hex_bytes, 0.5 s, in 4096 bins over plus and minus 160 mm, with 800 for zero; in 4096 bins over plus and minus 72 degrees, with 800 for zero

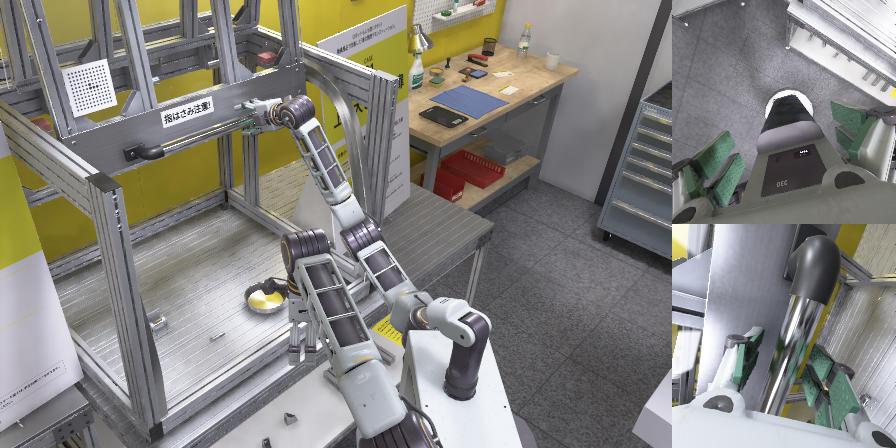R -219 827 1712, -66 41 63, 30 91 -27, 61. L -20 932 919, 0 100 0, -2 0 100, 112. Camera 1555, 3 57 82, 100 -5 0

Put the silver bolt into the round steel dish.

81A80A7638008018017307EF8027FA800800801000
